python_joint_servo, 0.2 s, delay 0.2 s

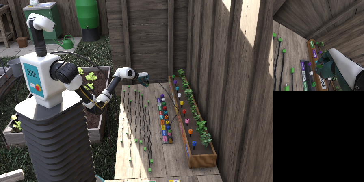R joints 23 3 100 -12 -66 -6, 589 -303 168, 31 -32 -90, 95 3 31, 0, tips 13 37 124, 17 58 125, 7 45 62, -10 43 56, -22 42 51. Torso joints 420. Base. Camera -844 -1374 1066, 69 56 -47, 61 -79 -6
arm.servo_j([0.394, 0.049, 1.741, -0.217, -1.148, -0.104])
arm.gripper.move(0.000)
arm.move_thumb(0.013, 0.037, 0.124)
arm.move_index(0.017, 0.058, 0.125)
arm.move_middle(0.007, 0.045, 0.062)
arm.move_ring(-0.010, 0.043, 0.056)
arm.move_little(-0.022, 0.042, 0.051)
torso.move(0.420)
base.move(0.000, 0.000, 0.000)

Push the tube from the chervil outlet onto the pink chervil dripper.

arm.servo_j([0.404, 0.048, 1.715, -0.216, -1.140, -0.046])
arm.gripper.move(0.001)
arm.move_thumb(0.018, 0.063, 0.112)
arm.move_index(0.021, 0.031, 0.112)
arm.move_ring(-0.011, 0.042, 0.056)
